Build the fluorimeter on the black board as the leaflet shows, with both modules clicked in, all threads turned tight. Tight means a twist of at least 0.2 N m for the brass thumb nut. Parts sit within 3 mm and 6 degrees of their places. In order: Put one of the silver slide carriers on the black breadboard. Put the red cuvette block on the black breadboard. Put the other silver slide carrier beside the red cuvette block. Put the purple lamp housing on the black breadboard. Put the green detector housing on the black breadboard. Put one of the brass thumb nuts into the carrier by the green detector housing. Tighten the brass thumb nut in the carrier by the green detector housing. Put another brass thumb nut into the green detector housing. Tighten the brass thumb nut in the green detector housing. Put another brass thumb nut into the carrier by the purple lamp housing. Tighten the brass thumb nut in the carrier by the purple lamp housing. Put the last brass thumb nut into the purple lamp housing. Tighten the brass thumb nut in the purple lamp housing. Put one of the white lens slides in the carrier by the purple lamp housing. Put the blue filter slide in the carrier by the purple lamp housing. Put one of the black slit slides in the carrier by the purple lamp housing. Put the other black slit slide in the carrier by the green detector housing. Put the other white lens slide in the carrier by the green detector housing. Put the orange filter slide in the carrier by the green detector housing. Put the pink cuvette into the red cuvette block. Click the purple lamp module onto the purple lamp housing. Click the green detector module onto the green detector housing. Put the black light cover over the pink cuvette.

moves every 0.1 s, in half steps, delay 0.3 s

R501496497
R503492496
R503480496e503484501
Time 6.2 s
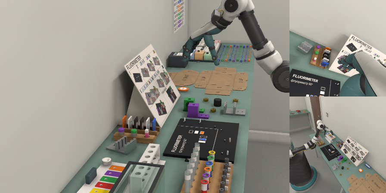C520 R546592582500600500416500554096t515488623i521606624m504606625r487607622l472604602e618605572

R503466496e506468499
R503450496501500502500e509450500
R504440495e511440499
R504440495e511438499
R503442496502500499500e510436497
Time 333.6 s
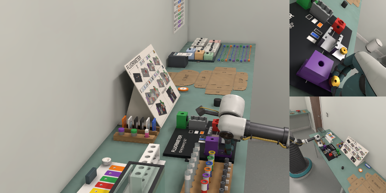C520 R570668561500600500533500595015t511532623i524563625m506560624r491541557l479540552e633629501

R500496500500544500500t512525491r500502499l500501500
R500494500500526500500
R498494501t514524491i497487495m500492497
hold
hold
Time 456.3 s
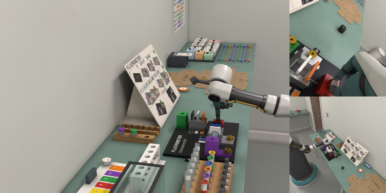C520 R571659617501600500530500596004t515531625i516555627m507545563r490543556l478542551e633627556

R501472497t500499500i499508498m500499504r500498506l500499504
Rt500503500i499503500m500498505r500499504l501498504
Rt500504500i500499501m500498504l501499504
Rm500499504r500500502l501499504
Rr500500502
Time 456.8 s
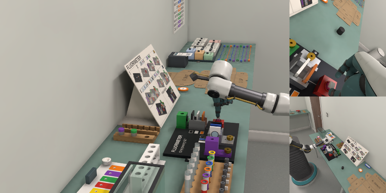C520 R570655617500600500530500596014t515526625i515566625m507544568r490540560l478540555e632626557

Rt500499500i500501500m500500502
Rt500491502i500512502m499501512l500501501
Rt500476502i502525502m498510533r500500501
Rt500466499i506533499m497543548r500500502
Rt501469497i505527497m499555540r500500502
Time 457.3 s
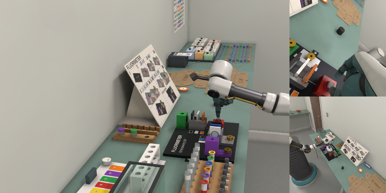C520 R570655617501600500530500596011t515528625i515566626m507542573r490540563l479539559e632626557

Ri506516497m502550518r500500502
Rt500492498m502528502
hold
hold
R491476505500494500500t500511502i501488501m500489500
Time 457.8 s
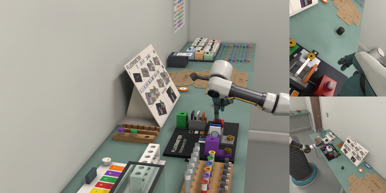C520 R570655617501600500530500596096t516489623i522605624m505599627r490540566l479539560e632626557

R478460514500488500500t500511501
R459458529500476500500t500514501i500489500m500489500
R445474537500468500500t500510500i500491500m500489500
R443486538501466502500t500511500i500489500m500489500
R450488534501470502500t500511500i500490500m500488500
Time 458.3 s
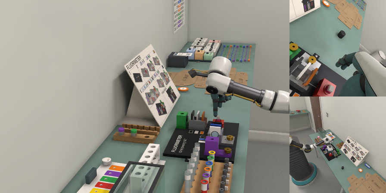C520 R568651619501600500525500597081t515498625i524593626m506596626r490540566l479539560e631625558

R472492520501482502500t500510500i500490500m501488500
Rt500510500i500489500m501488500
R501496497t500509500i500495500m500494500
Rt500504500i500494500m500494500
R501496497t501513497i499490498m499491497r500500499l500500499
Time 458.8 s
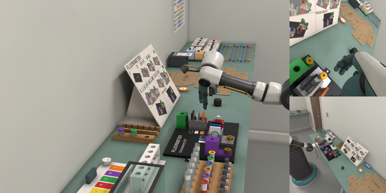C520 R557649626501600500504500600048t515515625i524578626m506578626r490540566l479539560e625619563

Rt500503500i500497500m500498500r500499500l500499500 B501499501
Rt501518496i499491498m500492498r500500498l500500499 B503494509
Rt499497501i501503500m500503501r500500501l501500500 B506485522
Rr500500501 B509475538
Rr500500501 B513466551
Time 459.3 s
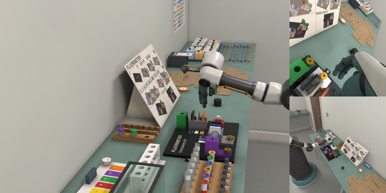C520 R557649626500600500504500600026t515527624i523567625m506568625r490540566l478539559e625619563

B517458563
B520453571
B522450577
B522449578
B522450577
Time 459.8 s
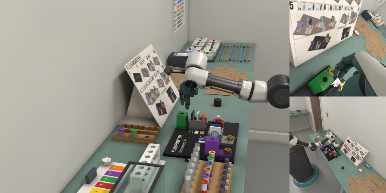C520 R535648623500600500487500599031t514524624i524570625m506570625r490540566l479539559e614618571

B519454570
B517460562
B513467551
B510476538
B506485523
